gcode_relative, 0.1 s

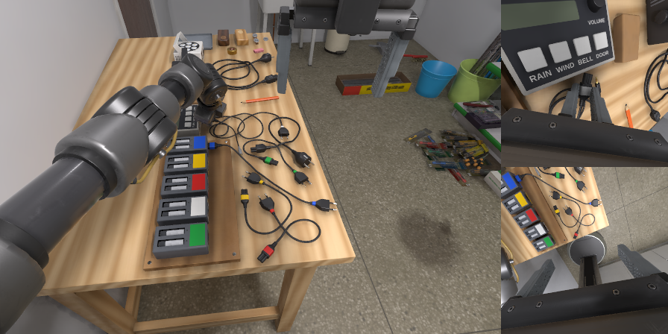R 452 -71 387, 0 0 -100, 0 -100 0, 110. L 827 183 33, 48 14 -87, 85 -32 42, 20. Camera 130 7 572, 68 5 -73, 7 -100 0

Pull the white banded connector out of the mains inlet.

T2 G91 G1 X1.9 Y0.7 Z-2.4 A0.0 B-0.1 C-0.9 S0.0
